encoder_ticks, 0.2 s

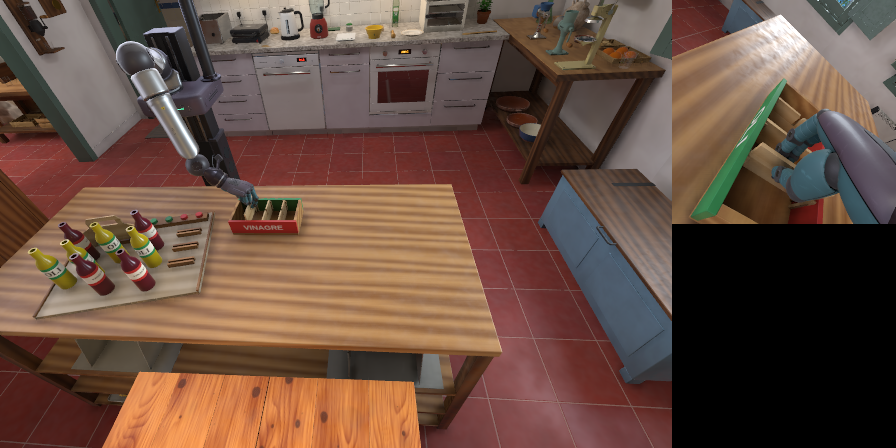R joints -25 73 10 83 -95 -29 36, 453 396 82, 2 12 -99, -3 99 12, 0, tips 15 40 123, 23 53 125, 7 53 125, -10 43 56, -22 42 51. Torso joints 893. Base. Camera 1362 845 860, -71 -10 -69, -7 100 -7
1764,2879,2166,2990,964,1721,2454,0,15,40,123,23,53,125,7,53,125,-10,43,56,-22,42,51,893,0,0,2048

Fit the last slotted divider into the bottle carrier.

1765,2891,2167,2983,969,1722,2445,0,22,84,93,18,28,111,3,28,107,-10,43,56,-21,41,52,893,0,0,2048
